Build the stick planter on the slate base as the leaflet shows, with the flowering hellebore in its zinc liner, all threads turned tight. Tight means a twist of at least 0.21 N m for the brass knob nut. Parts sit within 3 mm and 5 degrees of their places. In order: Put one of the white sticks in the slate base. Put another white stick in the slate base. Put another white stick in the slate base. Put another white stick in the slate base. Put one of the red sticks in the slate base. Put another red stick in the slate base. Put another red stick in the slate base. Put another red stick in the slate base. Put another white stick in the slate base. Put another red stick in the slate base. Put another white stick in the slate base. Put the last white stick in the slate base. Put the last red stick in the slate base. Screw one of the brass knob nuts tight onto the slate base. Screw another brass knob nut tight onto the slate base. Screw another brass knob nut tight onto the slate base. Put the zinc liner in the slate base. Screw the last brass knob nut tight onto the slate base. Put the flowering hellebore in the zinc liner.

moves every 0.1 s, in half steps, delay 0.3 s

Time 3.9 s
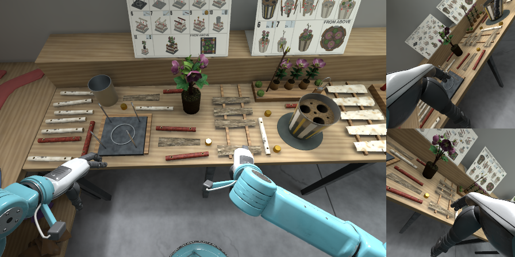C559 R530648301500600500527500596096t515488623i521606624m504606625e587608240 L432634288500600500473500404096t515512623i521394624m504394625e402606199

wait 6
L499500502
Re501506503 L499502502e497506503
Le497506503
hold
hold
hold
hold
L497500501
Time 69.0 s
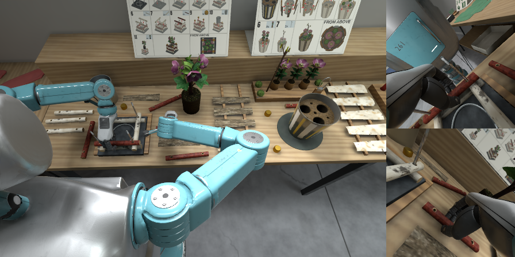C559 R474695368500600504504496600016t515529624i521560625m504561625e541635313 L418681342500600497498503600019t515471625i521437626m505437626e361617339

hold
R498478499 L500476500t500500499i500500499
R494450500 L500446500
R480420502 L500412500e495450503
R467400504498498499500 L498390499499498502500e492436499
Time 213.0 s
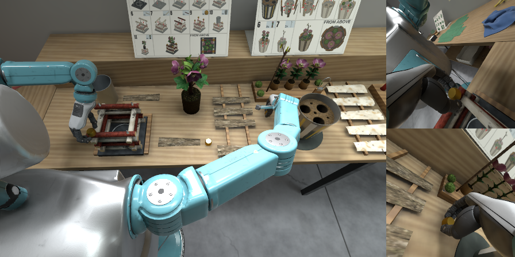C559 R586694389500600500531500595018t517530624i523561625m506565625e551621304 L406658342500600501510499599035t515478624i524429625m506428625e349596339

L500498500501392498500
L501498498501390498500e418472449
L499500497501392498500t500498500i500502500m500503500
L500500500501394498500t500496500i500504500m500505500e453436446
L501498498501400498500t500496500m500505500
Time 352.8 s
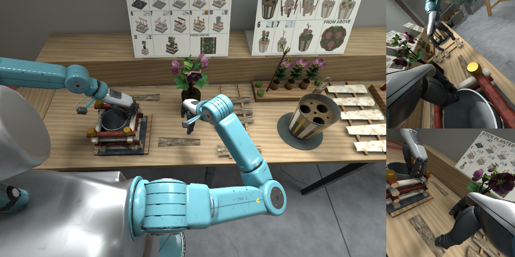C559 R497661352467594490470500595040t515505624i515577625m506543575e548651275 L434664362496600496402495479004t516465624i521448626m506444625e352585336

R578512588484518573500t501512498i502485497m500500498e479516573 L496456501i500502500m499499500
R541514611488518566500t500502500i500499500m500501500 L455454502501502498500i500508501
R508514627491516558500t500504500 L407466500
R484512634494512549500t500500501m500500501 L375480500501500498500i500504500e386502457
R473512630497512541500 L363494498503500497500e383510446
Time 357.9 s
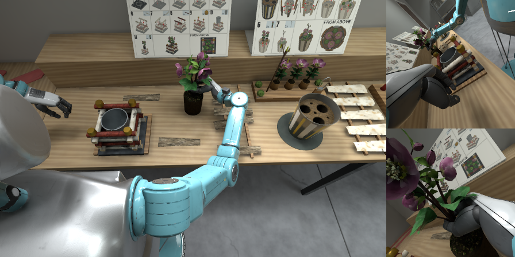C559 R494659398401515497496500600000t515538623i517549625m506544566e523663307 L372661361500600500402500480014t516468625i521438625m504439625e302597306

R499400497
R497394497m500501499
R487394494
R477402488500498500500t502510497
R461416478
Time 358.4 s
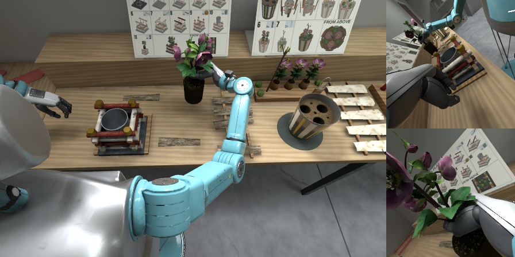C559 R494638398401515497496500600000t515539623i517549625m506544563e527659309 L372661361500600500402500480014t516468625i521438625m504439625e302597306

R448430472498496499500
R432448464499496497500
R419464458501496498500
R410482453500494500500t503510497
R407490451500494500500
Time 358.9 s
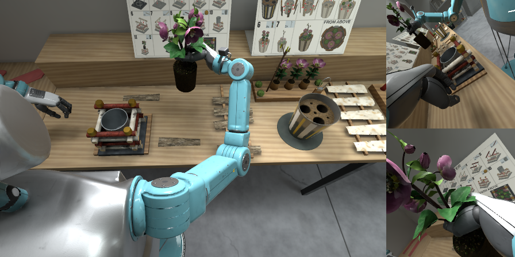C559 R482614391402516494494501600000t515538623i517549624m506545563e530652313 L372661361500600500402500480014t516468625i521438625m504439625e302597306

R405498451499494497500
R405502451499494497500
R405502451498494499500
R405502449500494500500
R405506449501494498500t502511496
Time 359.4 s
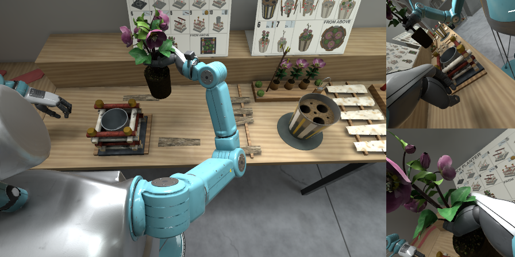C559 R459612380402518490490501599000t515538623i517549624m506545563e528656312 L372661361500600500402500480014t516468625i521438625m504439625e302597307

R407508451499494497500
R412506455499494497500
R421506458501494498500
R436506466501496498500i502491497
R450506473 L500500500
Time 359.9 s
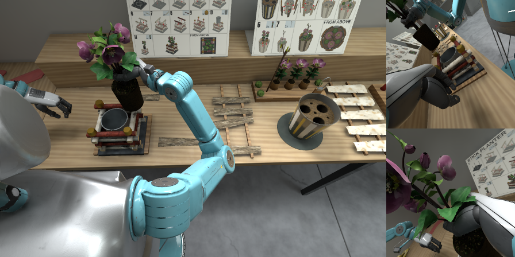C559 R434614366403518484484502599000t515539623i517549625m506545563e520660314 L372661361500600500402500480014t516468625i521438625m504439625e302597307

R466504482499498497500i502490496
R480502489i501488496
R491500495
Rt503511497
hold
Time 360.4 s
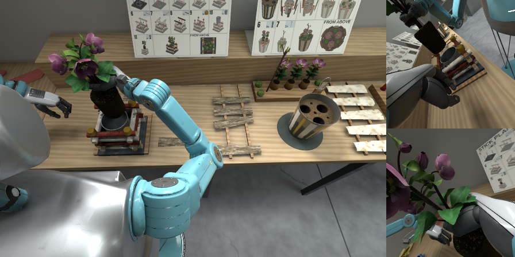C559 R419616358404520481482503598000t515539623i518549625m506545562e510663318 L372661361500600500402500480014t516468625i521438625m504439625e302597307

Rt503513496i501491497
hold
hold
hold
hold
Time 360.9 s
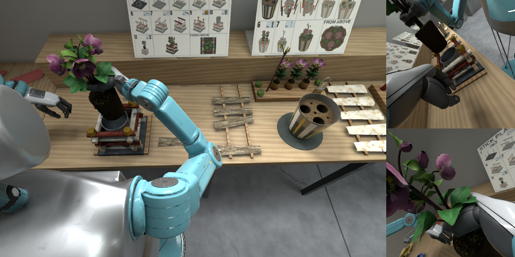C559 R419616358404520481481503598000t515537624i517548625m506545562e509663318 L372661361500600500402500480014t516468625i521438625m504439625e302597307

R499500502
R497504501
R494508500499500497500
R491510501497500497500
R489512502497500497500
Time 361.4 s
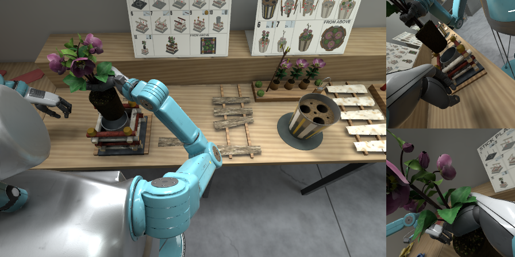C559 R419616358404520481481503598000t515538624i517549625m506545562e509663317 L372661361500600500402500480014t516468625i521438625m504439625e302597307

R487514502497500497500
R489512501
R492510499499500497500
R494508500499500497500
R496506501
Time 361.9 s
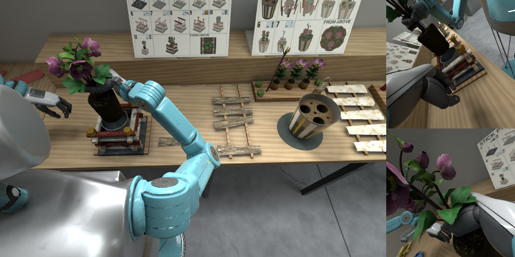C559 R416620359404521481482506598000t515538624i517549625m506545562e507664317 L372661361500600500402500480014t516468625i521438625m504439625e302597307

hold
hold
hold
R500504500498500499500
R500510500
R501520498
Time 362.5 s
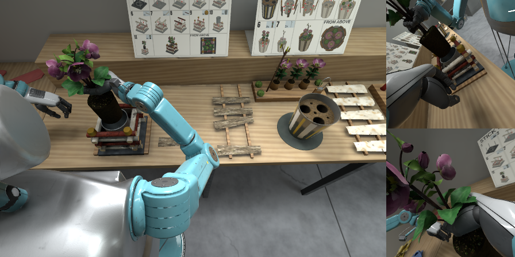C559 R415621359404522481482507598000t515538624i517549625m506545562e507664317 L372661361500600500402500480014t516468625i521438625m504439625e302597307

R501528498
R501538498499500497500
R500546500
R498554499
R498560499
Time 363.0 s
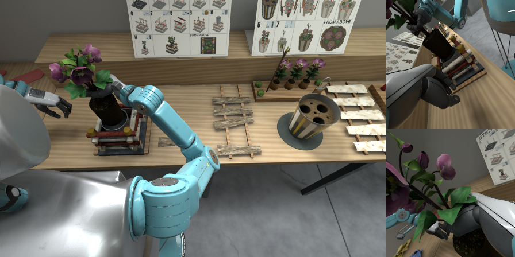C559 R415627359404522480482508598000t515538624i517549625m506545562e508667313 L372661361500600500402500480014t516468625i521438625m504439625e302597307

R500564500
R502566501
R501562498
R501554498
R500542500
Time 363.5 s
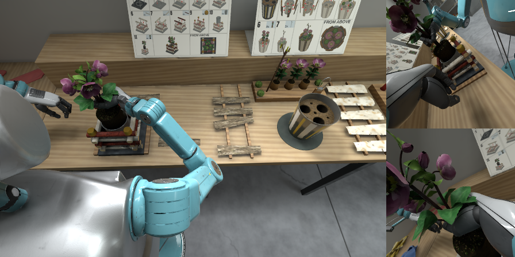C559 R414641359405522480482508598000t515538624i517549625m506545562e510672305 L372661361500600500402500480014t516468625i521438625m504439625e302597307

R500534500
R500524500
R500516500
R500510500t504514495
R498510499
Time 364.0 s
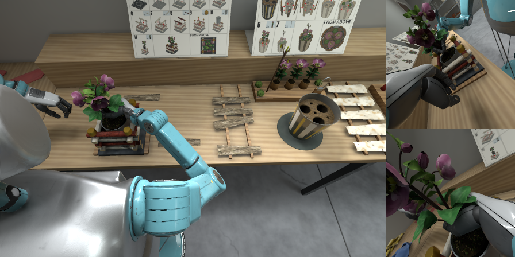C559 R415655359404522480482508598000t515538624i517549625m506545562e512674297 L372661361500600500402500480014t516468625i521438625m504439625e302597307

R498508499
Rt502513496
hold
hold
R500504500t501507498i501495499
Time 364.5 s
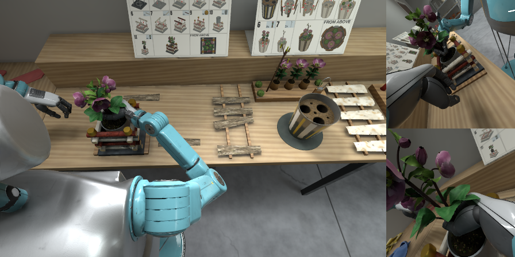C559 R415657359405523480482508598000t517539623i517549625m506545562e512674297 L372661361500600500402500480014t516468625i521438625m504439625e302597307

R502504501t500500499i500499500
R504502499t500499500i500501500
R504502499t500499499
R504500499t501499500i500502500
Rt500498500i499503500
